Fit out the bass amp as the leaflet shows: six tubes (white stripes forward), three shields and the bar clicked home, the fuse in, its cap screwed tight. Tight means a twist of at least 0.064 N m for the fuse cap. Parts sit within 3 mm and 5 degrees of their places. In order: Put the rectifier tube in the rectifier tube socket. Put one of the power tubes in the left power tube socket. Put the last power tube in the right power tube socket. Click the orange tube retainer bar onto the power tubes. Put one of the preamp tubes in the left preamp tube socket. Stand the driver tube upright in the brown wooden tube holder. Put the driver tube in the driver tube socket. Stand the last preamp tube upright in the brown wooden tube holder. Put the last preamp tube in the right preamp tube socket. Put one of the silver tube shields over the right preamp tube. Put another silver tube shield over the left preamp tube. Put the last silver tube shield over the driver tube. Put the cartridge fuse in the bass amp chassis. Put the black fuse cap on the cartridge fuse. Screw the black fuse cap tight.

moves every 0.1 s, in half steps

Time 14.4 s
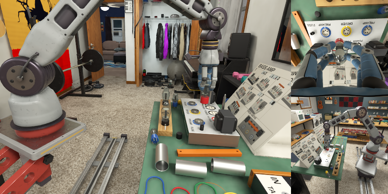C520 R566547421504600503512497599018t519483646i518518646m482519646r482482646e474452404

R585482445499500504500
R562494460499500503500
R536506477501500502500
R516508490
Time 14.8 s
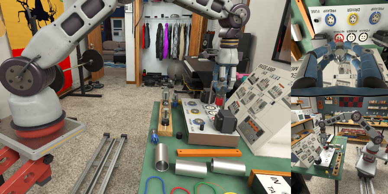C520 R577546414501600503512497599018t519483646i518518646m482519646r482482646e484461400

R507504496
hold
hold
hold
R503516503497500499500
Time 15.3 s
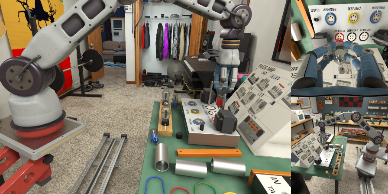C520 R577546413502600503512497599018t519483646i518518646m482519646r482482646e485462400

R506532506
R504548507498498501500
R501550502
R500548500
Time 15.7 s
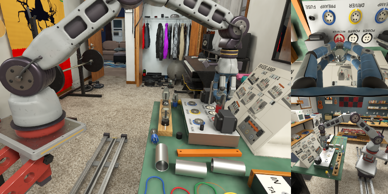C520 R578556414501600502511498599018t519483646i518518646m482519646r482482646e487465401

R500538500
R500526500
R500518500
R499510498
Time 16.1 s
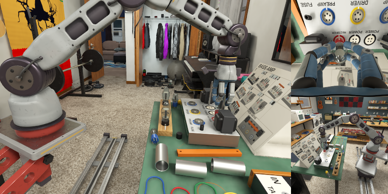C520 R578561414502600502511498599018t519483646i518518646m482519646r482482646e489467401

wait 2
Ri501478491m501478491r501523490
Ri501478491m501478491r501523490
Ri501477491m501478491r501523490
Ri501477491m501478491r501523490
Ri501478491m501478491r501523490
Ri501478490m501478490r501523490
R500504500i501478490m501478490r501523490
R500510500i501478490m501478490r501523490
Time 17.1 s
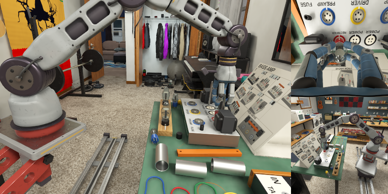C520 R578561414502600502511498599018t519483646i518518646m482519645r482482646e489467401

R500518500i501478491m501478491r501523490
R500520500i501478491m501478491r501523490
R500522500i501478491m501478491r501523490
R500528500i502478491m501478491r501523490
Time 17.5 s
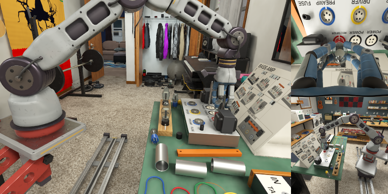C520 R578563414502600502511498599018t519483646i518518646m482519645r482482646e489468401

R500530500
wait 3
R500522500
R500512500
R500506500
R500502500
R500500500t500507497i500488496m500489496r500512496
Rt500500499i500499500m500499500r500501500
Rt500499500i500501500m500501500r500499500
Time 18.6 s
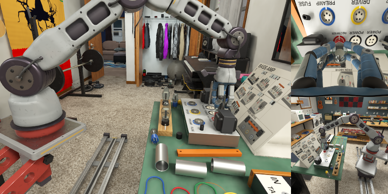C520 R578563414502600502511498599021t520482646i518519646m482520646r482480646e489468401

hold
Rt499500500m500501500
Rt500499500i500501500r500499500
Rt500495500i500505500m500505500r500496500
Rt499491500i500508500m500508500r500492500
Rt499491500i500509500m500509500r500492500
